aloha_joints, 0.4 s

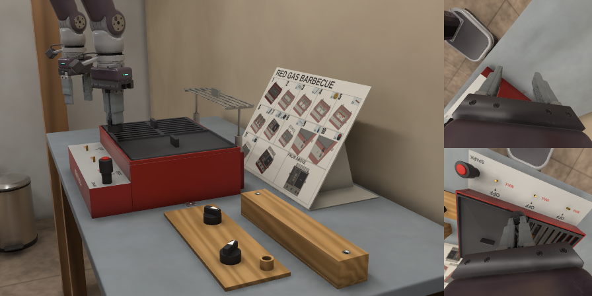R joints -30 44 21 87 -1 29 1, 431 21 182, 0 -2 -100, -50 87 -1, 11. L joints 29 28 45 81 0 26 -85, 396 379 178, -1 -1 -100, 82 57 -1, 64. Torso joints 855. Base. Camera 203 -1186 439, 37 89 -27, 92 -39 -2
[0.515, 0.497, 0.777, 1.420, 0.001, 0.454, -1.485, 0.68, -0.520, 0.766, 0.366, 1.519, -0.023, 0.498, 0.017, 0.11, 0.855, 0.000, 0.000, 0.000]

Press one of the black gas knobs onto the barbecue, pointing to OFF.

[0.514, 0.496, 0.777, 1.421, 0.002, 0.455, -1.484, 0.68, -0.748, 0.899, 0.326, 1.366, -0.006, 0.556, 0.603, 0.00, 0.855, 0.000, 0.000, 0.000]
